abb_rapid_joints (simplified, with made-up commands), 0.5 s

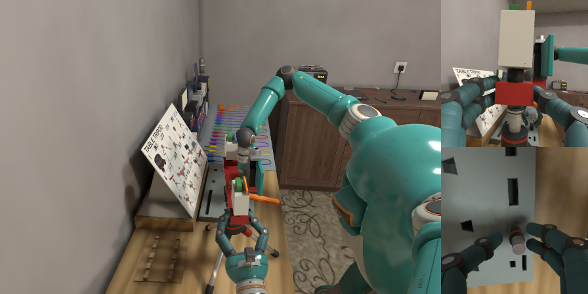R joints 118 79 -117 118 -83 58 56, 417 -272 58, -7 1 -100, -100 0 7, 29, tips 0 -24 145, 12 22 147, -12 22 147. L joints 95 83 -109 115 54 64 109, 444 120 275, 18 -92 34, -98 -19 0, 35, tips 0 27 145, 12 -26 146, -12 -25 146. Torso joints 419. Base. Camera 453 655 747, 6 -88 -47, -100 -8 1
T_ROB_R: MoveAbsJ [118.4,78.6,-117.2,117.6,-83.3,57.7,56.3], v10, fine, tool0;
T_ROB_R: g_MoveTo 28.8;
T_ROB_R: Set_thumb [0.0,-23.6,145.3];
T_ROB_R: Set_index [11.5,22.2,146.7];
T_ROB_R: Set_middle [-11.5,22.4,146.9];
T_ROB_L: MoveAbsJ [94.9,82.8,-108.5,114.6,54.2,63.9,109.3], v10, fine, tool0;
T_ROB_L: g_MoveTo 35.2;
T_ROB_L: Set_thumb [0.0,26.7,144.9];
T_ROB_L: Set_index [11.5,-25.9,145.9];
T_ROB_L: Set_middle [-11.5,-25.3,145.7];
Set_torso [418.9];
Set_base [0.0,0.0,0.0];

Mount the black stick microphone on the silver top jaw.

T_ROB_R: MoveAbsJ [118.3,78.7,-117.3,117.5,-83.4,57.7,56.2], v10, fine, tool0;
T_ROB_R: g_MoveTo 18.9;
T_ROB_R: Set_thumb [0.0,-19.6,145.3];
T_ROB_R: Set_index [11.5,17.2,146.7];
T_ROB_R: Set_middle [-11.5,16.5,146.9];
T_ROB_L: MoveAbsJ [94.9,82.7,-108.5,114.7,54.6,63.4,109.1], v10, fine, tool0;
T_ROB_L: g_MoveTo 20.7;
T_ROB_L: Set_thumb [0.0,-8.2,129.0];
T_ROB_L: Set_index [11.5,1.9,135.0];
T_ROB_L: Set_middle [-11.5,3.7,132.9];
Set_base [0.0,-0.1,0.0];
